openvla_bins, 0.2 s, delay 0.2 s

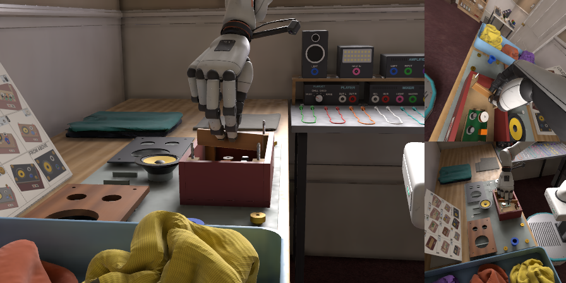R 34 -22 1018, -1 98 18, -42 16 -89, 1, tips 21 55 176, 33 78 178, 8 77 178, -15 61 79, -31 59 72. Base. Camera 347, -2 -97 -23

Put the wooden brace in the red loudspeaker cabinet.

128 130 128 128 126 128 0 128 128 128 128 128 128 128 128 128 128 128 128 128 128 128 128 128 128
